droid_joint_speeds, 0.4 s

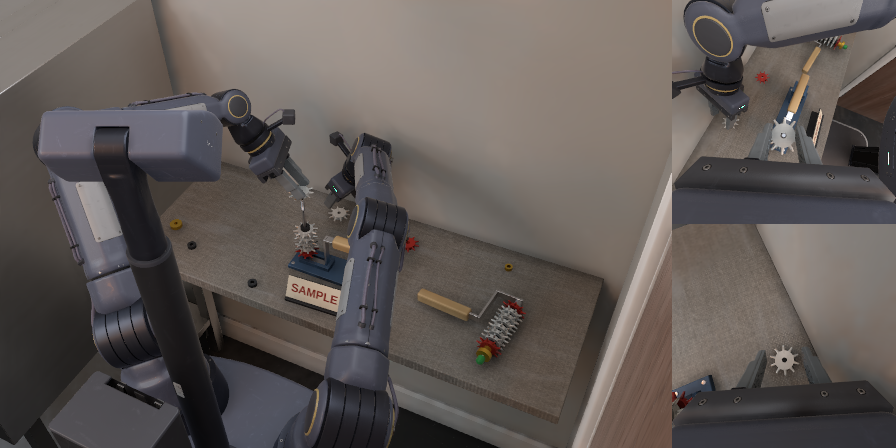R joints -21 82 1 29 4 56 125, 681 142 58, 16 48 -87, 95 -31 0, 50. L joints 33 31 48 92 -13 56 121, 512 135 224, 15 -55 -82, -95 -31 3, 32. Torso joints 511. Base. Camera -430 -478 1192, 63 36 -69, 46 -89 -4

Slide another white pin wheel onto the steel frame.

[0.00, -0.01, 0.00, 0.02, 0.00, -0.01, 0.00, 0.55, 0.00, 0.02, -0.02, 0.03, -0.01, -0.05, -0.01, 1.00, 0.000, 0.000, 0.000, 0.000]
